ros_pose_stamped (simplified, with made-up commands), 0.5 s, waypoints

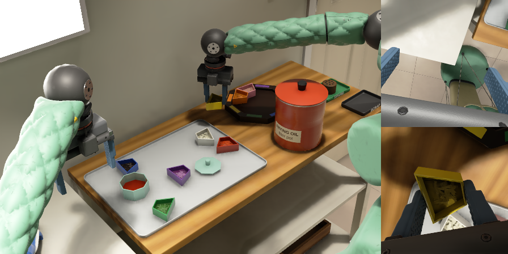R 871 -277 96, 0 0 -100, -86 -52 0, 48. L 584 364 319, 0 0 -100, 0 -100 0, 110. Camera -181 707 982, 64 -52 -57, -66 -75 -5
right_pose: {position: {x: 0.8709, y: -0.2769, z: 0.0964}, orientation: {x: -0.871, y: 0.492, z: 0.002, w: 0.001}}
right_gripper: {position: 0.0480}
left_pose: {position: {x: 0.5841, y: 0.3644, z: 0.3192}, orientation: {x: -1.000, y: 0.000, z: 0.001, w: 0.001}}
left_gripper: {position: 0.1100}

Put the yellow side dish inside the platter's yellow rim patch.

right_pose: {position: {x: 0.8556, y: -0.3788, z: 0.0819}, orientation: {x: -0.989, y: 0.150, z: 0.003, w: -0.004}}
right_gripper: {position: 0.0420}
left_pose: {position: {x: 0.5841, y: 0.3642, z: 0.3191}, orientation: {x: -1.000, y: 0.000, z: 0.001, w: 0.001}}
